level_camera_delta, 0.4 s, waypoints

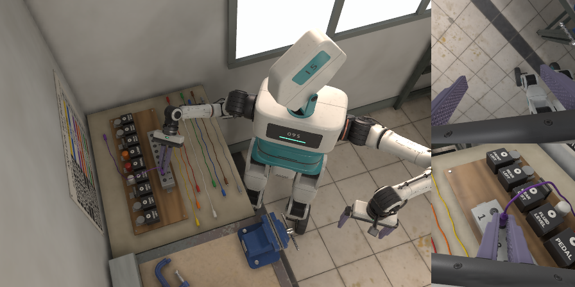R -272 1495 812, -22 69 -69, -95 -1 30, 13. L 476 1295 454, 0 100 0, -96 0 29, 128. Base. Camera 1576, -2 85 53, 100 2 0

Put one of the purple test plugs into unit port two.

R501520501502500498487 L500500500 B500500500
